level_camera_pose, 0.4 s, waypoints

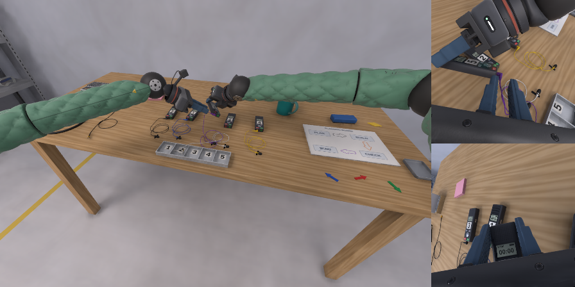R -14 392 773, -50 59 63, 84 52 18, 37. L -43 360 653, 82 54 20, 23 0 -97, 16. Camera 479, 0 64 77, 100 0 0
R497598443450559563584552518037 L489590413582554520523500403016

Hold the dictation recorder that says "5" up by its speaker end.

R497597443447558562582554519027 L489590413582554520524500403016
